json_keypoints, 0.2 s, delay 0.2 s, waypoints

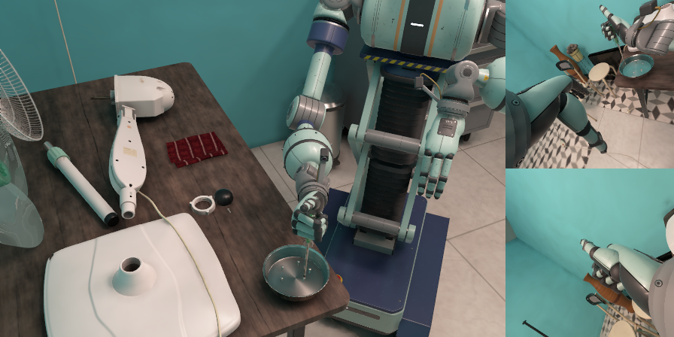R 806 -22 253, 55 82 13, 82 -57 10, 0, tips 68 94 80, 22 39 60, 5 37 57, -12 34 50. L 532 115 226, 0 0 -100, -100 0 0, 96, tips 15 12 123, 21 -106 124, 4 -106 125, -13 -107 122. Camera 1496 97 982, -71 -29 -64, -38 93 0
{"right": {"points": [740.0, -120.4, 238.2, 798.2, -15.9, 252.3, 814.5, -27.2, 254.4], "thumb": [67.6, 94.0, 79.9], "index": [22.3, 39.2, 60.2], "middle": [4.9, 37.4, 57.4], "ring": [-11.9, 34.1, 50.4]}, "left": {"points": [531.4, 114.9, 346.3, 473.7, 114.9, 226.2, 589.7, 115.1, 226.4], "thumb": [15.1, 12.0, 123.1], "index": [21.1, -105.7, 124.2], "middle": [4.0, -106.2, 125.3], "ring": [-12.5, -106.9, 121.6]}}

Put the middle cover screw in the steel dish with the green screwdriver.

{"right": {"points": [740.1, -120.4, 238.9, 798.3, -15.9, 252.8, 814.7, -27.3, 255.0], "thumb": [63.2, 96.7, 80.0], "index": [22.5, 43.8, 57.3], "middle": [5.0, 43.3, 52.8], "ring": [-12.6, 39.0, 46.7]}, "left": {"points": [530.0, 114.7, 347.2, 472.3, 114.7, 227.1, 588.3, 114.9, 227.4]}}
